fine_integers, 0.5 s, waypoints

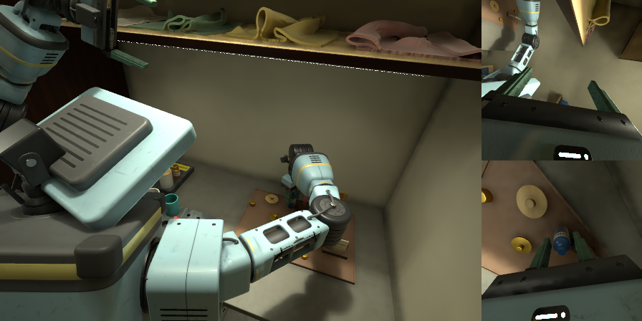R 531 -543 53, 0 0 -100, 64 -77 0, 43. L 355 -129 647, -22 -92 -32, -4 -31 95, 110. Base. Camera -203 -317 734, 82 -2 -57, 0 -100 3
53134,-54304,5310,29552,10605,-21,4266,35485,-12937,64745,18868,-1923,-1770,11000,0,0,0

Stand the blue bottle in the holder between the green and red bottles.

53132,-54308,5323,29556,10604,-22,2266,35521,-12934,64720,18868,-1922,-1772,11000,-8,18,0
